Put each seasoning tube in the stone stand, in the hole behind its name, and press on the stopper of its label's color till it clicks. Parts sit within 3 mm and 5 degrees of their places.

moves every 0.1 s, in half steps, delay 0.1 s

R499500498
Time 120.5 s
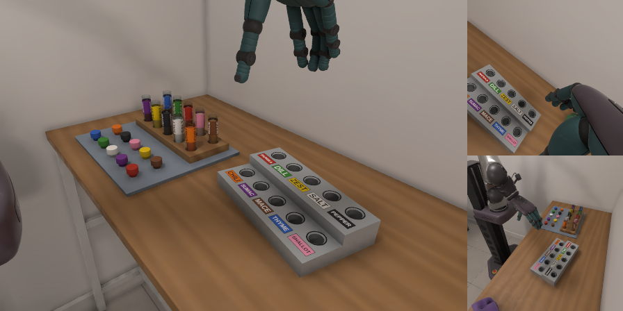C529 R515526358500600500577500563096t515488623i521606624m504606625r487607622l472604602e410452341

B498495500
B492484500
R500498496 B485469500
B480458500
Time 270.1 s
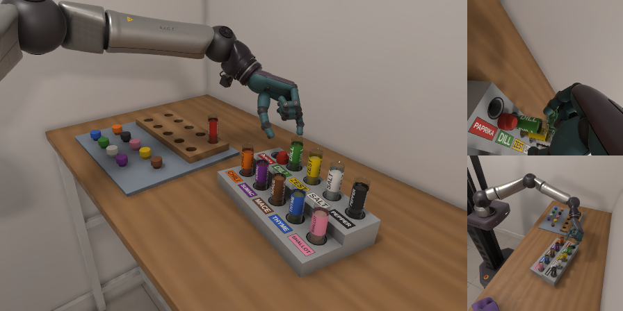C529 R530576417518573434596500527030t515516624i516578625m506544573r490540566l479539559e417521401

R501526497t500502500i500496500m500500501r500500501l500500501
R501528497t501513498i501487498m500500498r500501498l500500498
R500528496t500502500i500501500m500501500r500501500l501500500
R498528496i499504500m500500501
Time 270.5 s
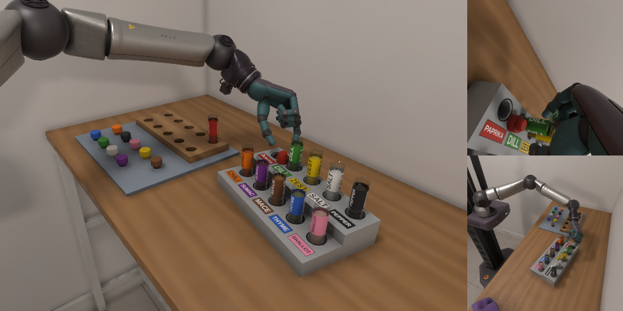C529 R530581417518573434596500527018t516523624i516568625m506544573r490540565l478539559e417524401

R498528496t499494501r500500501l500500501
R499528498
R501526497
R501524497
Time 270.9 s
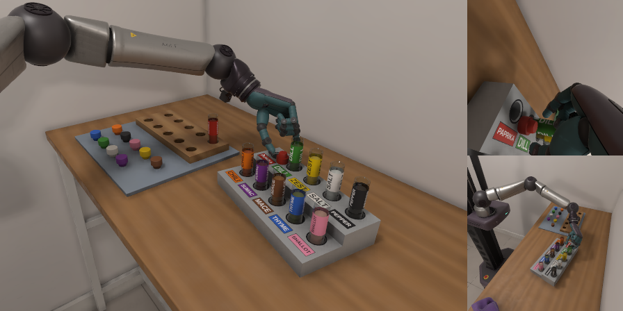C529 R530586417518573434596500527026t515518625i515575625m506543575r490540566l478539560e417526402

R499522498
R499520498
R499514498
R501510497
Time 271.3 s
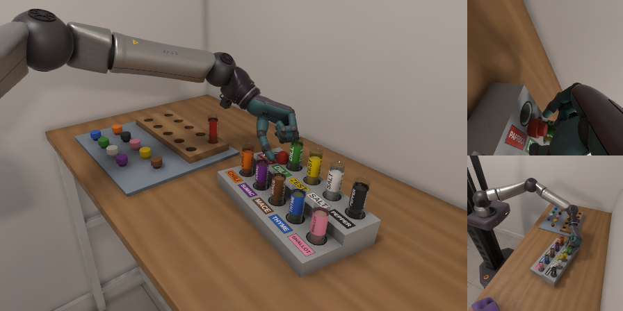C529 R530590417518573434596500527026t515518625i515575625m506543575r490540566l478539560e418528402

hold
hold
hold
hold
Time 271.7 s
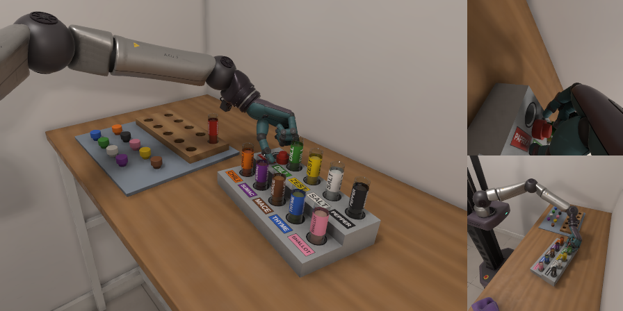C529 R530591417518573434596500527026t515518625i515575625m506543575r490540566l478539560e418529402

Rt500507500i500496501
hold
Ri500495500
Rt500505500i500492500
Rt500505500
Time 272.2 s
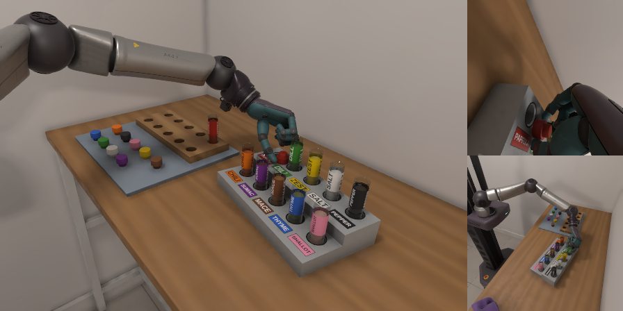C529 R530591417518573434596500527017t515525625i515571626m506543575r490540566l478539560e418529402

Rt500505500i500493500
Rt500502499i500496499
Rt501508498i502490497m500500498r500500499l501500499
Rt501514496i502485495m500500497r500500497l501500497
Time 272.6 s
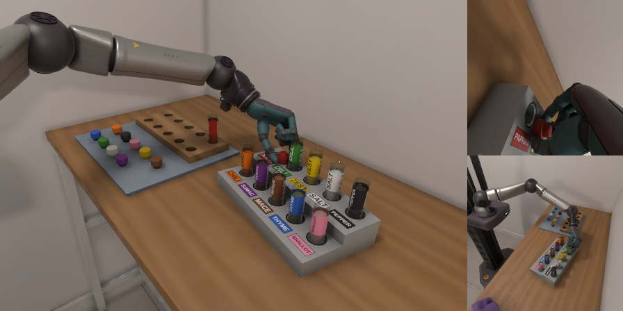C529 R530591417518573434596500527013t515527625i515566626m506543575r490540566l478539560e418529402

Rt502519494i503482494m500500497
Rm500500497r500500497l501500497
Rm500500497r500500497l501500497
Rm500500497
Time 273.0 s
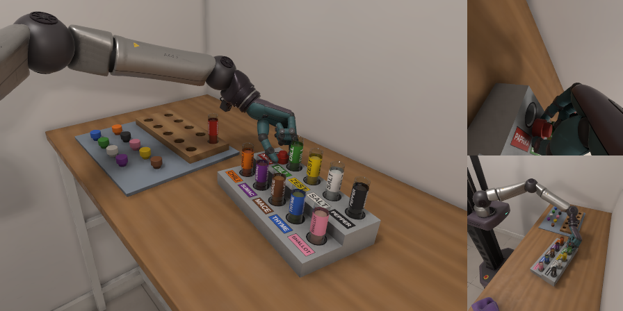C529 R530591417518573434596500527011t515528624i516564625m506544571r490540563l479539556e418529402

Rm500500497r500500497l500500498
Rm500500497l500500498
Rm500500497r500501497l500500498
R498496496
R499480498m500500497r500501498l500501499
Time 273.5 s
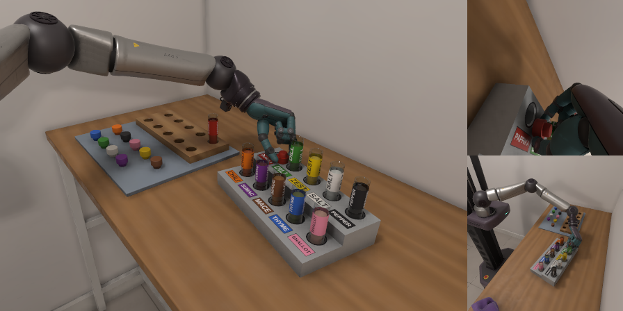C529 R530591417518573434596500527011t515528624i516564625m507544566r490541558l479539553e418529402

R499460498
R502436499
R498420496t502517495m500501499r499501499l500501499
R490400494503498501500e484442490
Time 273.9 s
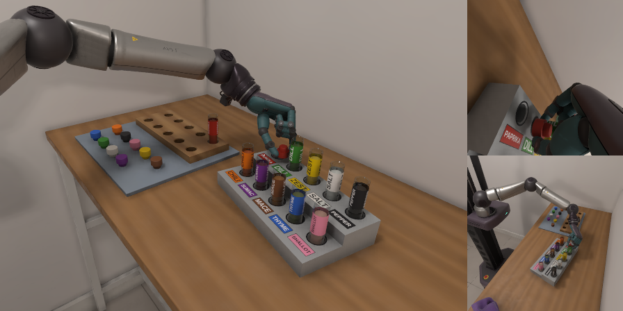C529 R530584417518573434596500527011t515528624i516564625m507544564r490541557l479540552e417524401

R476388488509498504500e470424486
R449402479519494510500r500501499l500501499
R423430470529492517500
R410466466536490522500
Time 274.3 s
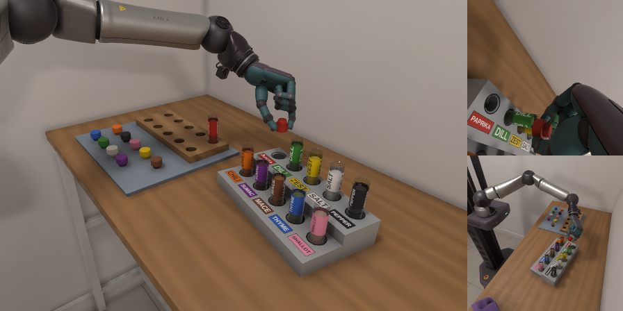C529 R525568415517578440596501529012t515528624i516564625m507545563r490542556l478541551e409508398

R410486466540490524500
R417496466540490524500
R423498468540490524500
R426500471540488524500
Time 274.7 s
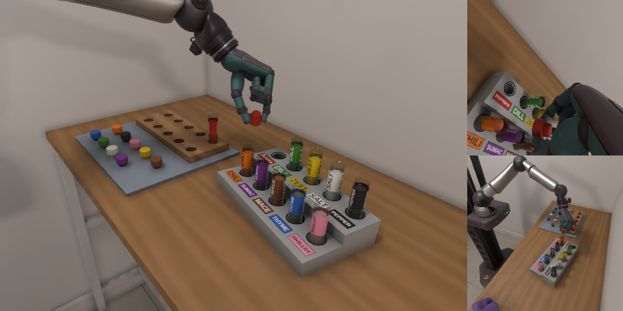C529 R510566411509591460593507536012t515528624i516564625m507545563r490543556l478542551e401487386

R431500471540488524500
R433500472540488524500
R435500471540490524500
R435502471540490524500
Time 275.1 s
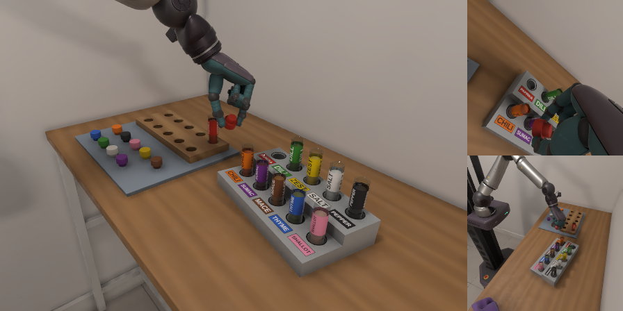C529 R497566408498598482589510545012t515528624i516564625m507545563r490543556l478542551e404469369

R435502471542490523500e550426379
R436506472542488523500e559438379
R438508471542488523500e563452384
R439516473540488524500e565468399
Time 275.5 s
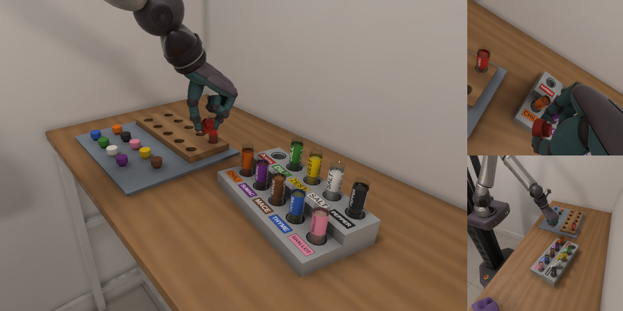C529 R486568404485599505584510553012t515528624i516564625m507545563r490543556l478542551e413458349

R439522473540488524500e561482423
R441536474540488524500
R448546478542488523500
R460562480542490523500
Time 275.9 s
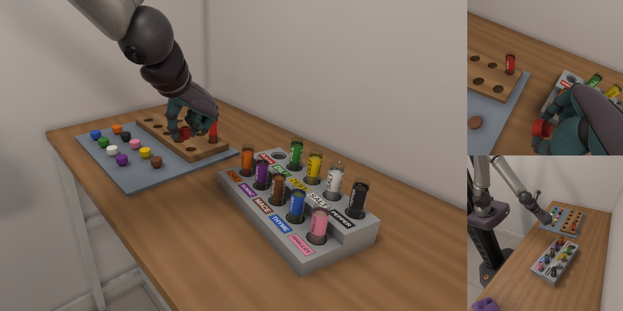C529 R475572401470592525579509561012t515528624i516564625m507545563r490543556l478542551e423456339

R474574484542490523500
R487590489542490523500
R495602491541490522500
R501602493533492516500
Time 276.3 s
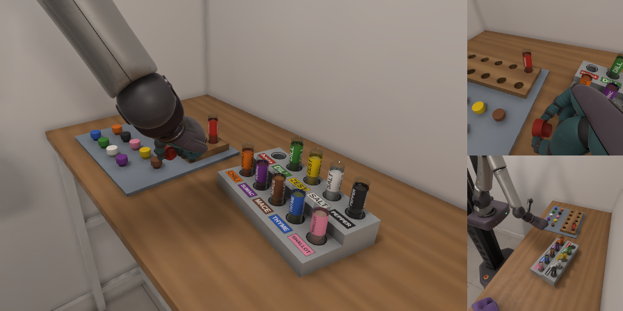C529 R470584399456579543574505567012t515528624i516564625m507545563r490543556l478542551e443467350

R501594493524494512500
R500574496515498508500
R498554496
R499532498503500501500
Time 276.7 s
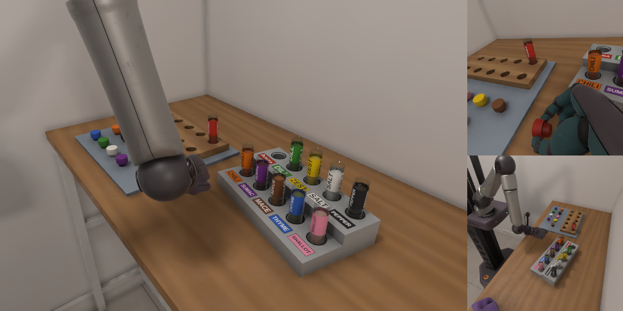C529 R470599399449569552572501570012t515528624i516564625m507545563r490543556l478542551e460482356

hold
hold
hold
hold
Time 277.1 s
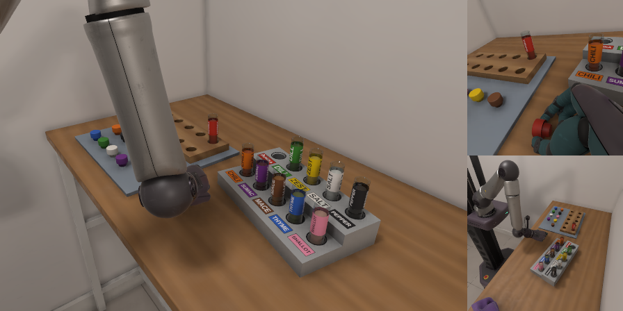C529 R470602399449568552572500570012t515528624i516564625m507545563r490543556l478542551e461484357

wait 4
R499504498
R499508498
R500512500
R500510500
hold
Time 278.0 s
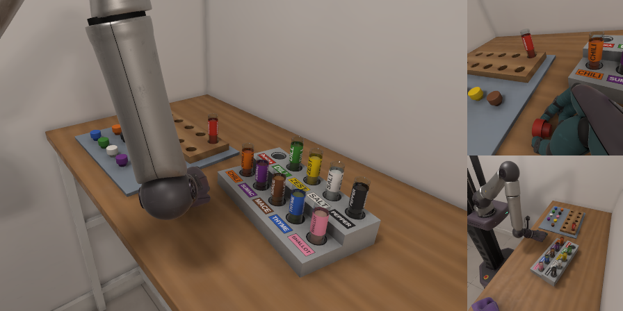C529 R470604399449568552572500570012t515528624i516564625m507545563r490543556l478542551e462485357

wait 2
Rt502514496i502487496
Rt501505499i501496499
Rt500499500i500501500
Rt500497500i500503500
Rt500495500i500504500
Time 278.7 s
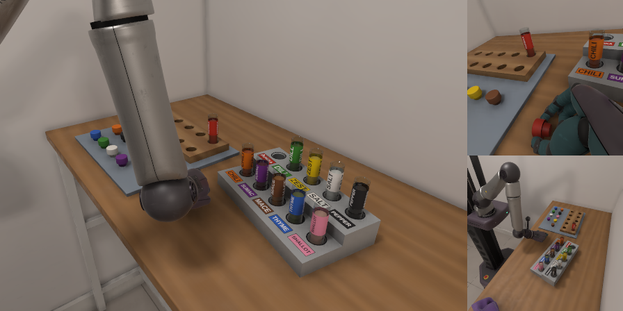C529 R470604399449568552572500570015t515526624i516567626m507545563r490543556l478542551e462486358

Rt500489500i500511500m500499505r500500503l501498504
Rt500492500i500509500m500498507r500499504l500499503
Rm500498508r500498507l501498506
Rm500500506r500499504
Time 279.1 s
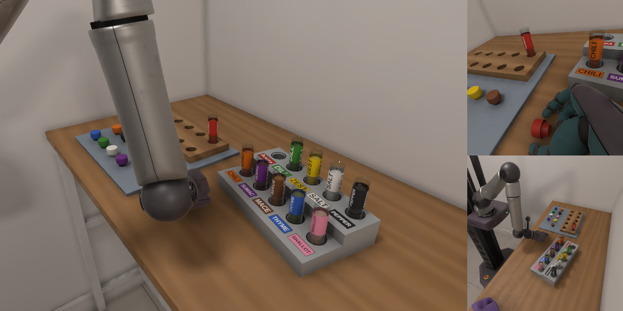C529 R470604399449568552572500570027t515517624i516576626m507543569r490542559l478540554e462486358

Rr500500504l500500503
Rm500501502r500500502l500500502
Rr500500502
Rm500500501r500500502
Ri499499500l501500501
